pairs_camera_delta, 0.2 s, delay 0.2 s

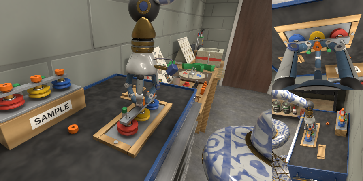R 14 31 475, -2 91 41, -92 14 -36, 20, tips 0 -18 146, 14 9 146, -14 11 146. Base. Camera 295, 1 -91 -41

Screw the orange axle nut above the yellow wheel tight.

position x=+1 y=-1 z=+1 rotation rx=-1.0 ry=+51.5 rz=+22.9 grip=-15 thumb thumb_x=+0 thumb_y=+15 thumb_z=-7 index index_x=-17 index_y=-11 index_z=-10 middle middle_x=+16 middle_y=-16 middle_z=-11 | base forward=+0 left=+0 turn_left=+0.0
